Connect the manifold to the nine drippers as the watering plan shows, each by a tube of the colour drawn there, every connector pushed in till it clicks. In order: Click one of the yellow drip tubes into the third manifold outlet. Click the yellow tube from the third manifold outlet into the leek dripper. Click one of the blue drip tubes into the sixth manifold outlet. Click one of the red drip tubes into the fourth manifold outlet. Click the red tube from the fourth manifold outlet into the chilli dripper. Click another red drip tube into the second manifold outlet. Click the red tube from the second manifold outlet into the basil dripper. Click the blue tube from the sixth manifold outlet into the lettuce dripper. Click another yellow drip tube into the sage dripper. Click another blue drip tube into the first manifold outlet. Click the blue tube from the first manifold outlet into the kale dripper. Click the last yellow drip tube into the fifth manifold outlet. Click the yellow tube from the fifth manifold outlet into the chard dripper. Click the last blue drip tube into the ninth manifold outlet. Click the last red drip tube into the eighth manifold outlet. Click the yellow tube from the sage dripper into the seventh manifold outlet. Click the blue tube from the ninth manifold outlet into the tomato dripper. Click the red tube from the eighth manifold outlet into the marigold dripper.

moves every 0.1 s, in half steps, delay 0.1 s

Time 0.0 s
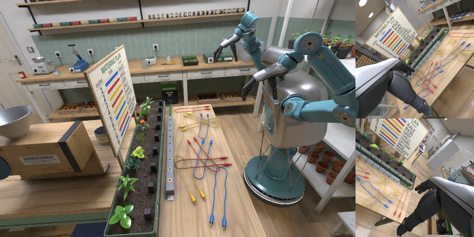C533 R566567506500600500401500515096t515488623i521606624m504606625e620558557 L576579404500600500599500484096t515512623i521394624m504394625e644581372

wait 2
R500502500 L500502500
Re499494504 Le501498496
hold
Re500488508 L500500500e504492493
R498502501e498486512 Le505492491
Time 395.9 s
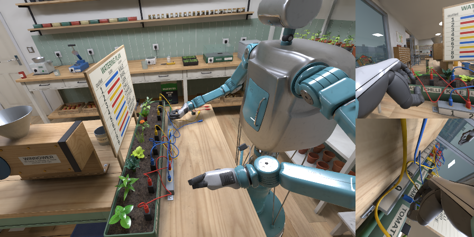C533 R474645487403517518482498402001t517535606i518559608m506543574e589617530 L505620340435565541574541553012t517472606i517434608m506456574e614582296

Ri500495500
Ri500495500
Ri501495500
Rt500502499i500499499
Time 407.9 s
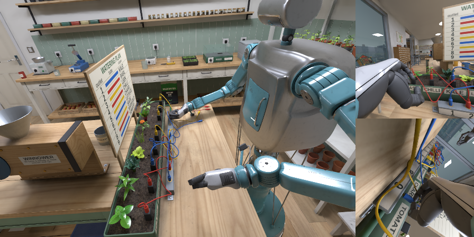C533 R473644487402511517483495402000t517537606i520553608m507543570e589619527 L506620340435565541574541553012t517472606i517434608m506456574e614582296

Ri503484488m500500497
hold
Rt504520487i504481486m500500497
R502508500t504524483i505478482m500500497
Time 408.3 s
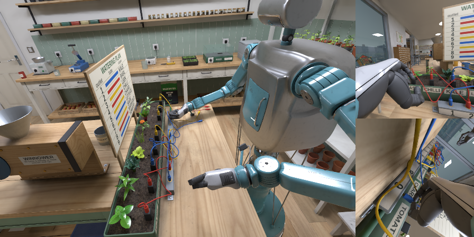C533 R473644487402512517483495402000t517537606i519553608m507543567e589619527 L505620340435565541574541553012t517472606i517434608m506456574e614582296

R504516500
R506522498t505525483i506477481m500501498
R506528498i506477480
R508532500
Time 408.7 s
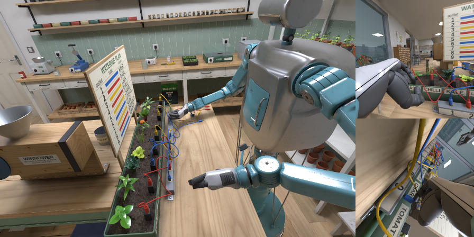C533 R474645487402510516483495402000t515538606i519553609m507544563e590620526 L506620340435565541574541553012t517472606i517434608m506456574e614582296

R508538502t507525482i506476479m500501500
R510544504
R512548504
hold
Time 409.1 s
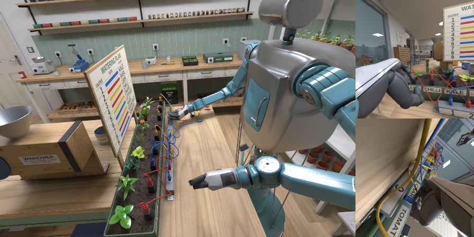C533 R474646486402509516484495402000t513539606i519554610m507545563e590621524 L506620340435564541574541553012t517472606i517434608m506456574e614582296

R512548506i507474477
hold
hold
R510546512
R511548516t510524481i507474476
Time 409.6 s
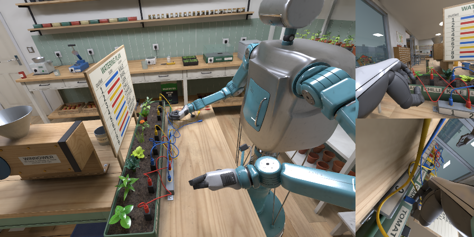C533 R474646486402510515484495401000t512540606i518554610m507545563e590621525 L506620340435564541574541553012t517472606i517434608m506456574e614582296

hold
R511548516i507473476 L496500504
hold
hold
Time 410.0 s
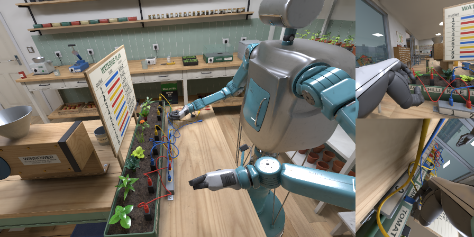C533 R474646486402510515484495401000t512540606i518555610m507545563e590620525 L506620339435564541574541553012t517472606i517434608m506456574e614582296

R513550520
R515550523
R496504504500500500500
R494502502
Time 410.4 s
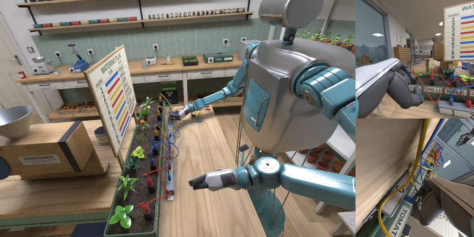C533 R475646487402511516483495402000t512541606i518555611m507545563e590620525 L506621339435564541574541553012t517472606i517434608m506456574e614582296

hold
R504508500500500502500
R504508500
hold
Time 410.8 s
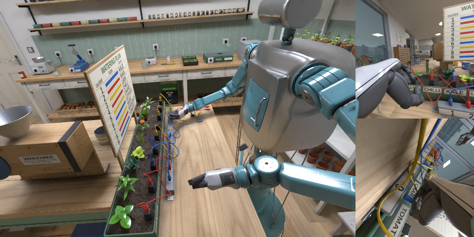C533 R474645487402510516484494402000t515540607i519553610m507545563e590620526 L506620340435564541574541553012t517472606i517434608m506456574e614582296

hold
R502506500 L500502500
R500502500500500500500t507525480
R500500500t506522483i506477480m500500501
Rt504511492i503489490m500500502
